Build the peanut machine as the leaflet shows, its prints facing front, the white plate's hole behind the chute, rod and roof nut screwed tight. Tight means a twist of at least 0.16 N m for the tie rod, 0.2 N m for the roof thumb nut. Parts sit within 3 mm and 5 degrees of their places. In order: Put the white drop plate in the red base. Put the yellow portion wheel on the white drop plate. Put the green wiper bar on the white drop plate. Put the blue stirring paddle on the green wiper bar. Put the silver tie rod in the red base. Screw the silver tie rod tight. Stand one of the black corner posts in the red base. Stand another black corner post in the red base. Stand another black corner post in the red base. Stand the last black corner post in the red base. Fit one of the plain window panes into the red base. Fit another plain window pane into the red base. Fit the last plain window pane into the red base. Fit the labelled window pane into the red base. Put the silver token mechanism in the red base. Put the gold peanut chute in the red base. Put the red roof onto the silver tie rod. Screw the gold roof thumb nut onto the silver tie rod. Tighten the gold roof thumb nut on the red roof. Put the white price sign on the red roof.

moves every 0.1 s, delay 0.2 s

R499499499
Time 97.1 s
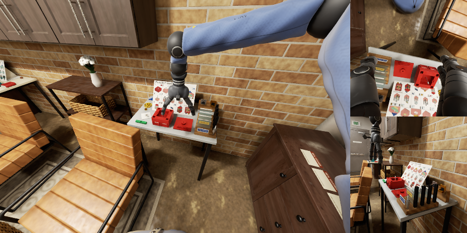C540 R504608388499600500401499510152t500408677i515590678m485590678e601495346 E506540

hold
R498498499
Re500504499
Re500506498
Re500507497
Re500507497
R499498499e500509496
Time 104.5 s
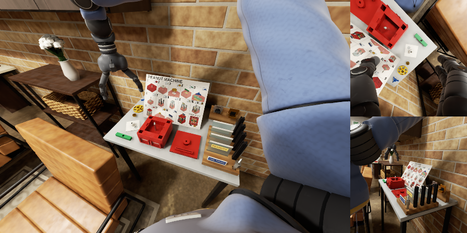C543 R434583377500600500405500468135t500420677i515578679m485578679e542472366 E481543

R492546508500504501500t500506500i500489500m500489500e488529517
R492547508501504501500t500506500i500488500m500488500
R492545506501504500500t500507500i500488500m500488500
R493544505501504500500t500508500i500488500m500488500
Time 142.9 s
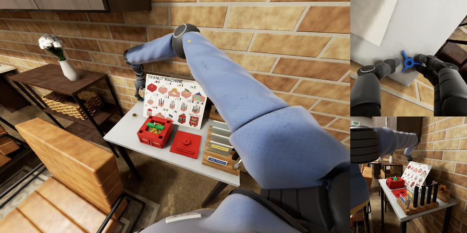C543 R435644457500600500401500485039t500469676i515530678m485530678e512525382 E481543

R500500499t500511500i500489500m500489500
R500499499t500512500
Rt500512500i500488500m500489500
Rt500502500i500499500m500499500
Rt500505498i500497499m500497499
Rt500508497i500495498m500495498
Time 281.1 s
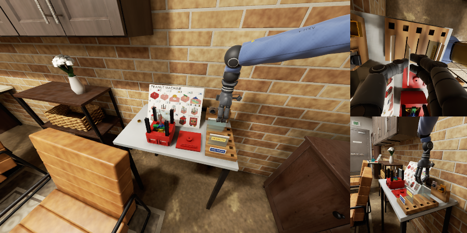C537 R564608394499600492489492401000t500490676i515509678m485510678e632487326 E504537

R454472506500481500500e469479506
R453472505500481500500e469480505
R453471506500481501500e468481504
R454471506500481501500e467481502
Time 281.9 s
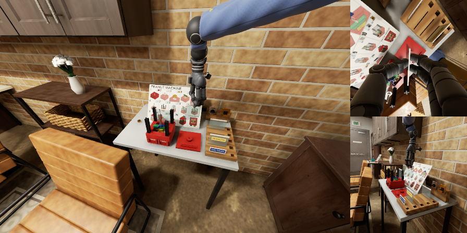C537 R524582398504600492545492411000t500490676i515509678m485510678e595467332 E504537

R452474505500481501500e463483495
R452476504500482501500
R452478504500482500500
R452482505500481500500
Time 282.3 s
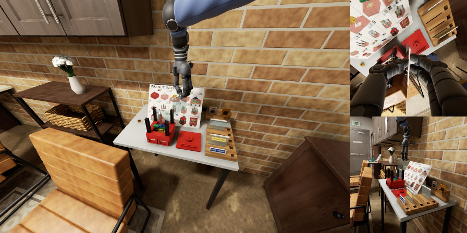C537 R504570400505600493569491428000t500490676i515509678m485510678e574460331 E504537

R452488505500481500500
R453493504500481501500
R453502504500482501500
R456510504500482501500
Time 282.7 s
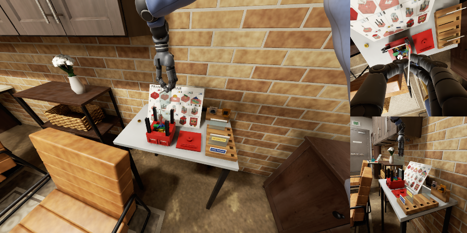C537 R483563401508600495587491451000t500490676i515509678m485510678e553457329 E504537

R462517504500484500500
R470520503501488500500
R483520502501494501500
R494518501
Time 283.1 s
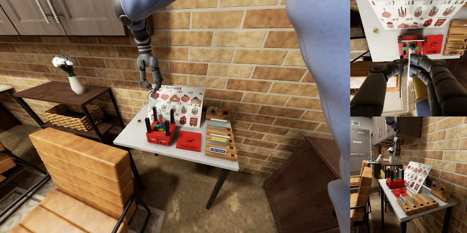C537 R466568402509600497596491474000t500490676i515509678m485510678e537460331 E504537

R500512502
hold
hold
hold
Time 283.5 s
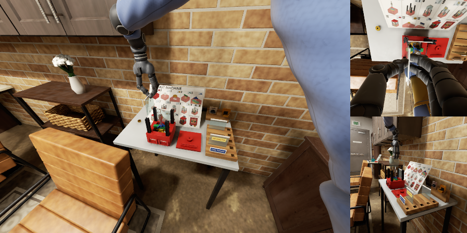C537 R463574402508600498597492477000t500490676i515509678m485510678e538462333 E504537

hold
Rt500519491m500485493
hold
hold
hold
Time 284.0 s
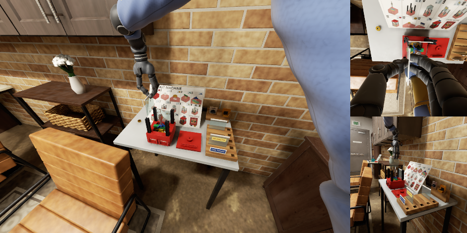C537 R463573402508600498597492477000t500490676i515509678m485510678e538462333 E504537

hold
R499501502
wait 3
R498503501
R497504501500500499500
R497504501
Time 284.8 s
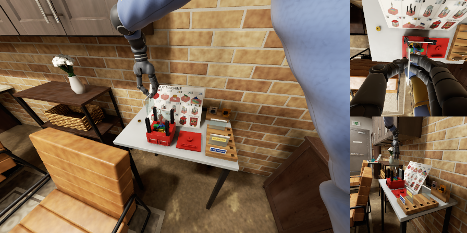C537 R463574402508600498597492477000t500490676i515509678m485510678e538463333 E504537

R498504501
R499504501501501499500
R498504501
R498503501500500500500
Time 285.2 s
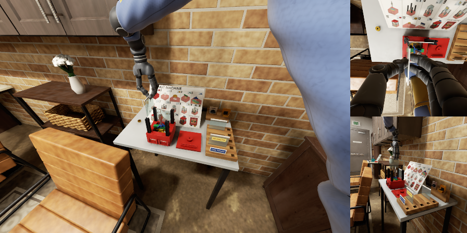C537 R462575402509600498597491477000t500490676i515509678m485510678e537463334 E504537

hold
hold
hold
hold
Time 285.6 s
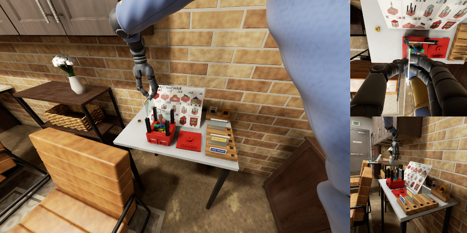C537 R462576402509600499597491477000t500490676i515509678m485510678e537464334 E504537

R499502500
R499504500
R499505500
R499505501
R499505501e506497499
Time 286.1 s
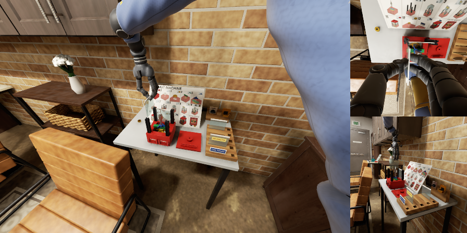C537 R462577402509600499597491477000t500490676i515509678m485510678e537464334 E504537

R499505501e506497499
Re508499500
hold
hold
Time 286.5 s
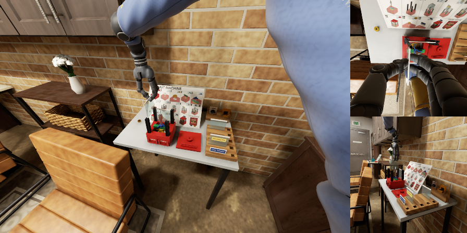C537 R462579402509600499597491477000t500490676i515509678m485510678e537464334 E504537

hold
R498510501t500516492i500485493m500486493
R498520500t500512495i500488495m500489495
R499525501t500510496i500490496m500491496
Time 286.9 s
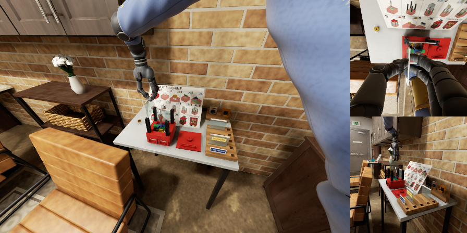C537 R462580402509600499597491477000t500490676i515509678m485510678e537465335 E504537

R500524501t500508497i500492497m500493496
R499524501t500507497i500493497m500494497
R498524501t500506497i500494497m500494497
R499523501t500505498i500494498m500495498
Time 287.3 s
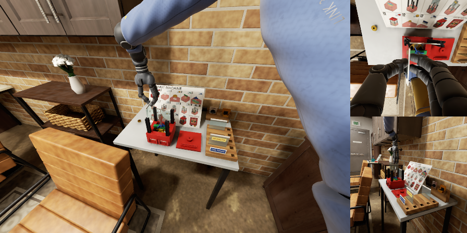C537 R462589402509600499597491477000t500489676i515510678m485510677e538470339 E504537

R499523500
R499520500t500504499i500495498
R499517501m500496498
R499513501
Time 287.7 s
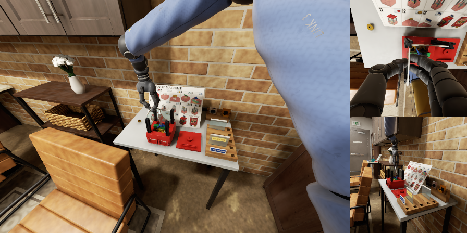C537 R462599402509600499597491477000t500489677i515510678m485511677e538475343 E504537

R499509501
hold
R499503500
Ri500496498
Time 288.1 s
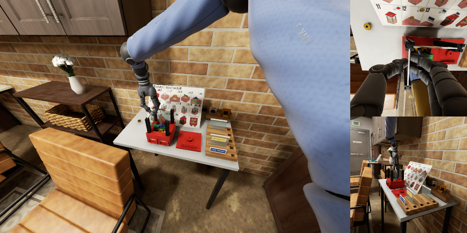C537 R462604402509600499597491476000t500489677i515510678m485511677e538477345 E504537

hold
Rt500503499i500497499m500497499
Rt500501500i500499500m500499500
Rt500499500i500501500m500501500
Rt500498500i500502500m500502500
Rt500496500i500503500m500503500
Rt500495500i500504500m500504500
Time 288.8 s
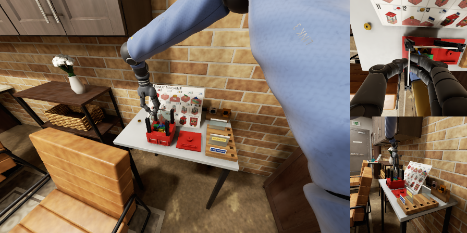C537 R462604402509600499597491477002t500488677i515511678m485512678e539477345 E504537

R499498501t500493500i500506500m500506500
R499487501i500505500m500504500
R501476503500501500500
R509473511500508500500
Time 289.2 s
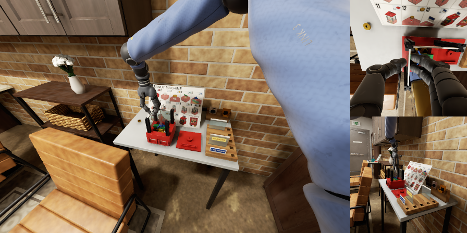C537 R462603402509600499597491477012t500482677i515516678m485517678e539476344 E504537

R519478519500515500500
R529486520500517499500
R535492516500518499500
R538498510500519500500
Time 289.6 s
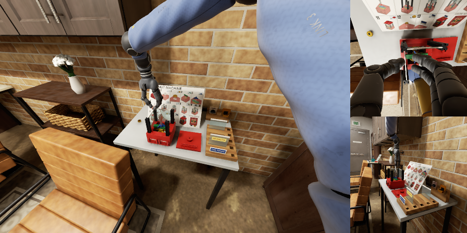C537 R471592409508600498591491459016t500480677i515518678m485518678e544473343 E504537

R542501506500519500500
R546504503499519500500e548501501
R548507501499519499500
R550509498500518499500
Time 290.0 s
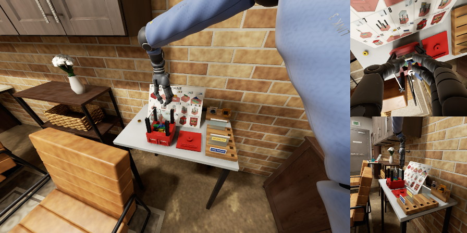C537 R486591411507600495578492438016t500480677i515518678m485518678e561474344 E504537

R551510496500518500500
R552510496500519500500
R552511496499519499500e554508492
R551511495499518499500e552508490
